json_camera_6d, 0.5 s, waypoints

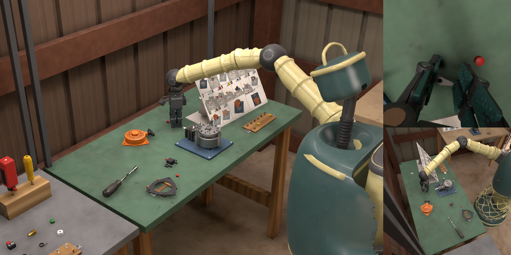R -75 -26 2550, 0 86 50, -19 -49 85, 30. Base. Camera 1279, 0 -86 -50
{"arm": {"position": [-0.075, -0.026, 2.550], "rotation": [-0.981, 0.099, -0.167, -0.194, -0.494, 0.847], "gripper": 0.030}, "base": [0.000, 0.000, 0.000]}

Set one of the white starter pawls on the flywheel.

{"arm": {"position": [-0.075, -0.033, 2.546], "rotation": [-0.981, 0.099, -0.167, -0.194, -0.495, 0.847], "gripper": 0.023}, "base": [0.000, 0.000, 0.000]}
